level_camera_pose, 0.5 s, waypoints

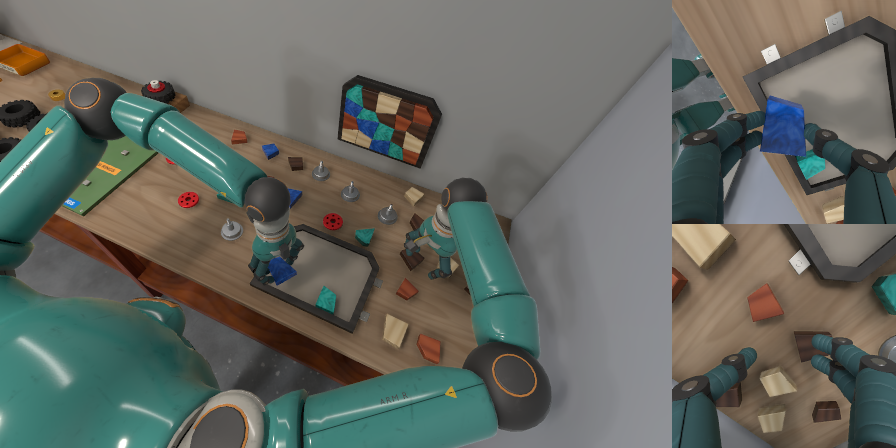R 253 647 364, -1 100 1, -48 -1 88, 55, tips 0 -37 146, 12 36 147, -12 36 147. L -80 638 331, 0 100 0, 78 0 63, 37, tips 0 28 145, 12 -25 146, -12 -28 147. Base. Camera 1610, 6 81 58, 100 -7 0
R563662341499600501452499588055t500500500i500500500m500500500 L480659333500600500578500563037t500500500i500500500m500500500 B500500500

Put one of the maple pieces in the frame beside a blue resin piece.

R584666348500600502422499562056 L496666325501600500532500595023t500489497i500509498m500509498 B499500500
